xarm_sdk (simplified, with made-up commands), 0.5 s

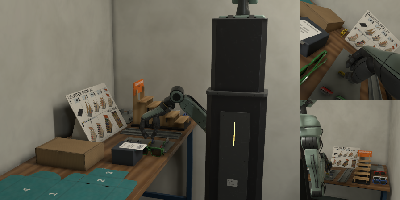R -39 438 62, 1 8 -100, 2 100 8, 14, tips 19 39 148, 31 72 150, 8 73 150, -13 48 79. Base. Camera -1828 -140 656, 93 30 -21, 30 -95 -1
arm.set_servo_cartesian([-38.7, 437.9, 62.3, 175.5, 0.6, 178.9])
arm.set_gripper_position(107)
arm.move_thumb(19.4, 39.3, 148.5)
arm.move_index(30.7, 72.5, 149.7)
arm.move_middle(8.5, 73.1, 149.7)
arm.move_ring(-13.4, 48.3, 79.4)
base.move(0.0, 0.0, 0.0)

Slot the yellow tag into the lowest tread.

arm.set_servo_cartesian([-44.5, 436.1, 53.8, 175.5, 0.1, 179.0])
arm.set_gripper_position(105)
arm.move_thumb(19.5, 39.2, 148.5)
arm.move_index(30.7, 72.9, 149.4)
arm.move_middle(8.5, 73.3, 150.0)
arm.move_ring(-13.4, 48.4, 78.9)
base.move(-0.1, 0.0, 0.0)
